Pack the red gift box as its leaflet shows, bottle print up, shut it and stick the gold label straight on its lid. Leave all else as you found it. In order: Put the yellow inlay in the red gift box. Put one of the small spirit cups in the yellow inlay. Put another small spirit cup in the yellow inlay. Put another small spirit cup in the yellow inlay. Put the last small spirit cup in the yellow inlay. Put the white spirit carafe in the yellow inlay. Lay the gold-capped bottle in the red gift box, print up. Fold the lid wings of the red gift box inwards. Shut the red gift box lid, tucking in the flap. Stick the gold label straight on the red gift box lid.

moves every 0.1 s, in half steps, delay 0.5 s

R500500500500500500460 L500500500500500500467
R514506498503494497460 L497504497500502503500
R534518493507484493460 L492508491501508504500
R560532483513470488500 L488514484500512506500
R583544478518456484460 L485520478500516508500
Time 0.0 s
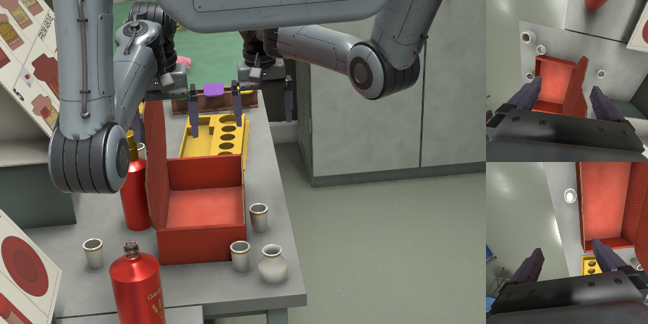C528 R497685637500600500400500493094e547626562 L452664583500600500400500493094e437626495

R599552475518448481472 L481526474499520511500
R606554474517446480500 L477532469499524514500
R607554472514444482500 L472536466499528517500
R609554471511444485500 L469538463501530518500
R608550470505444487500 L471538462501532518500
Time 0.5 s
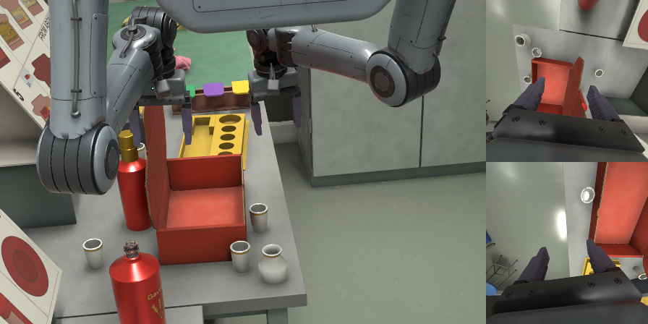C528 R506690635506599508403508476066e555628559 L450666580496600500400496500075e434625493

R606548468500444492500 L471538462501532518500
R606546465495444494500 L471538465499532517500
R607542463490446495500 L471538465499532517500
R611536461483450496500e571458495 L473536465499528517500
R611532459478452496500e559458506 L475532469498526515500
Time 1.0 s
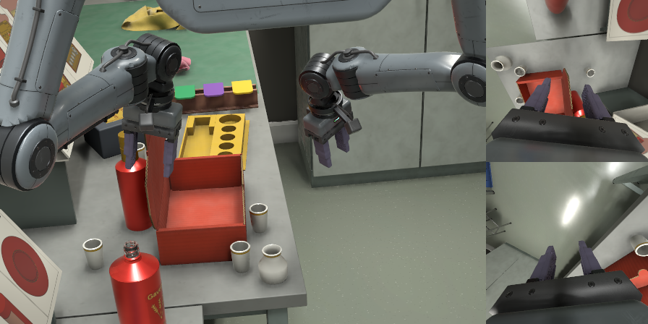C528 R536705627513595527431528433045e588627553 L443675571481598503405481525061e413618489

R608526458473456497500 L481528474498522513500
R601524457470460500500 L484524477499518511500
R584518464473466503500 L487518482500514508500
R561510475480476502500 L491514487500510506500
R533506483487488501500 L493510490498506504500
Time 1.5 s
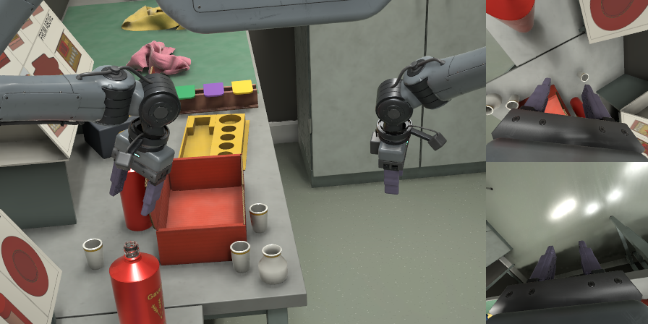C528 R566716617505597523475523406045e612616549 L435685561466593511421466551061e384606507

hold
L500500497
R499500501500500500500
hold
B501499502
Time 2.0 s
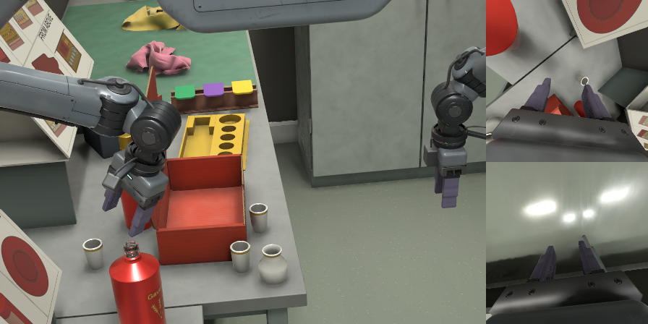C528 R588721607500600501506501400045e621609552 L431691556460590516432459561061e377602525

R500500500 B502496507
B504492514
B507487522
B509483529
B511479535
B514476542
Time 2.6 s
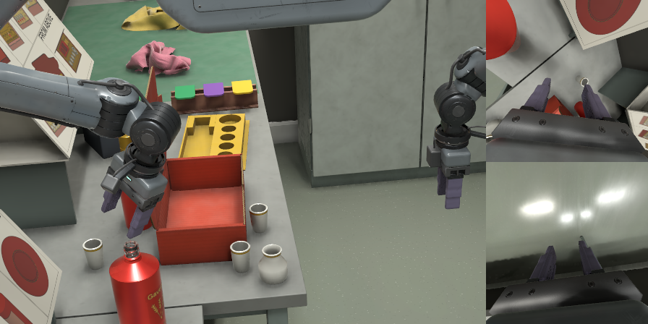C528 R589721607500600500507500400045e621608554 L431691555459590515433459562061e377602525

B516473548
B518470553
B519467558
B521464564
B523461568
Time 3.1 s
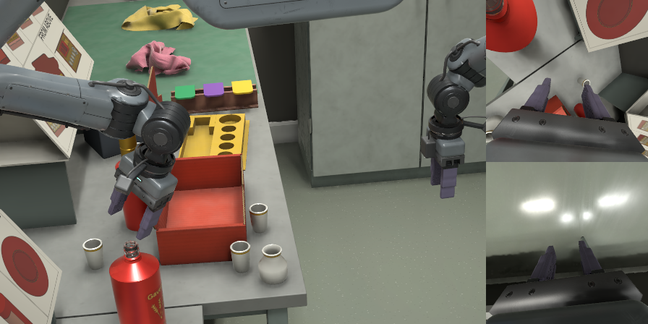C528 R588721619500600500516500401045e624608569 L435691553458590512427459555061e384602518

B525459572
B526458575
B526457578
B527455580
B528454582
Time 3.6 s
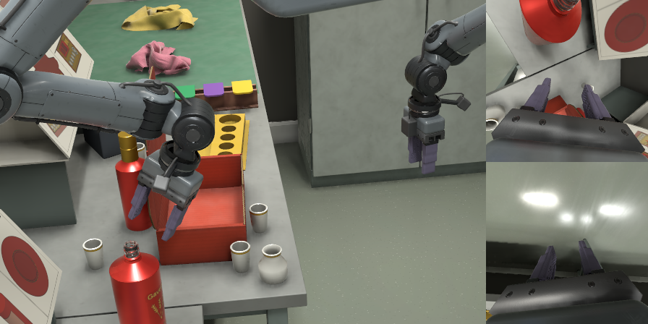C528 R581721647500600500536500407045e627608605 L446691550457590503417459539061e403602505

B529454582
B529454583
B528454582
B528455581
B527456579
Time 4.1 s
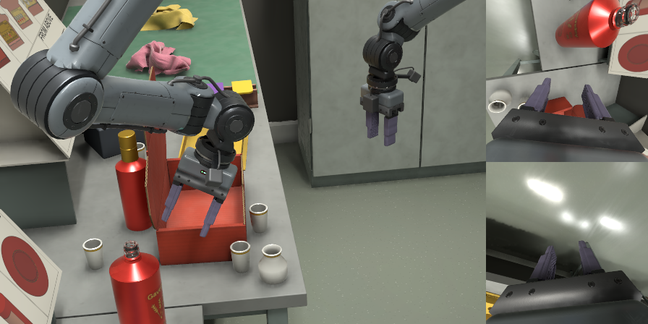C528 R563722682500600500562500421045e619608655 L461691550458590490410459513061e434602495

B526457577
B525458575
B524460571
B523462567
B521465562
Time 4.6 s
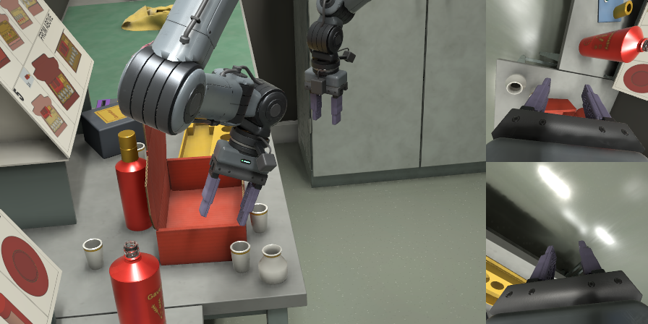C528 R532721712500600500583500445045e594608704 L477691555463590477410459484061e468602493

B519468557
B517470552
B515473546
B513477540
B511481534
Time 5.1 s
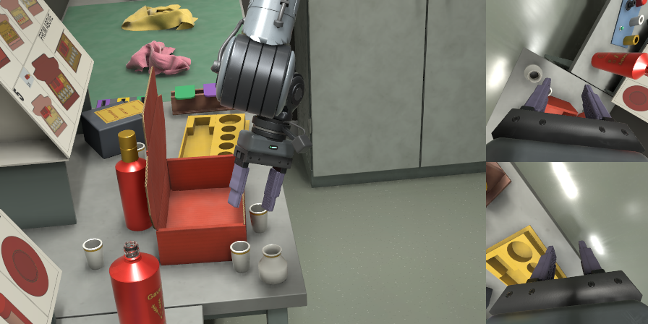C528 R498721729500600500595500470045e560608739 L489691563471590468418459460061e498602502

B508485527
B506489520
B504493513
B502496506
hold
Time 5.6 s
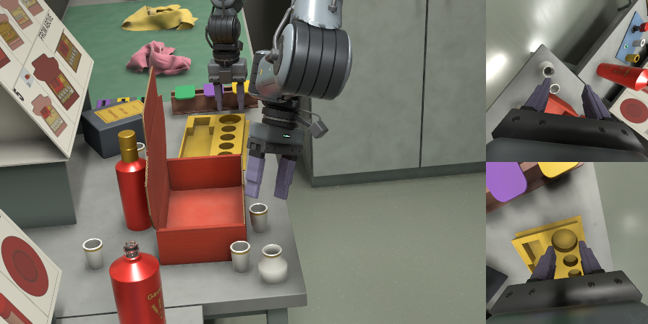C528 R473721735500600500599500489045e532608757 L496691570478590463427459445061e516602512

hold
R500500500
hold
hold
hold
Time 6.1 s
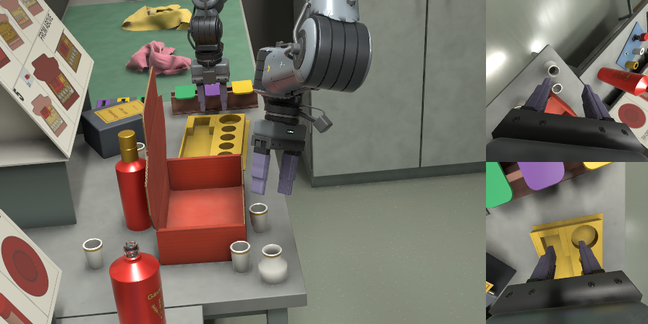C528 R464721736500600500600500496045e521608761 L498691573480590461431459440061e522602516

R497526500
R496552501
R497558497
R500548500500500500471
R500528500
R500508500
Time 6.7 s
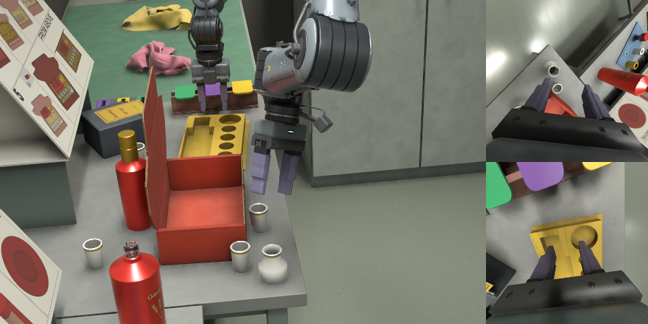C528 R464721736500600500600500496045e521608761 L498691573480590461431459440061e522602516

hold
hold
hold
hold
hold
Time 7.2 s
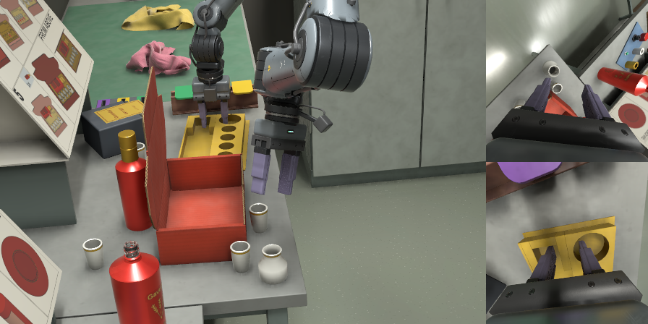C528 R464734736501600500600499496045e517614754 L498691573480590461431459440061e522602516

R500496500 L496500498
R500480500500500500504 L476506497499502501500
R500458497 L451512493499504501500
R501436489497498500500 L420518489500506503500
R501424469492496500500 L399522484500508503500
R502432436485494498500 L382520477503510503500
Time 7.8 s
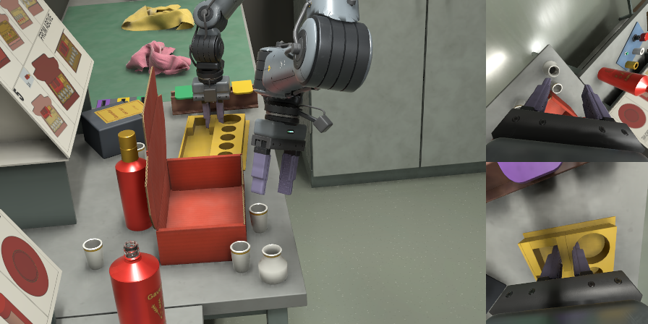C528 R463734736500600500600500496023e517614755 L498691573480590461431459440061e522602516

R503448405480492496500 L380516472507512502500
R505464384482492498500 L380506460514514498500e469488496
R505472384487494498500 L385496456520514492500e469482490
R508476387493496498500 L389488452526514490500
R508476390 L390484454533514489500
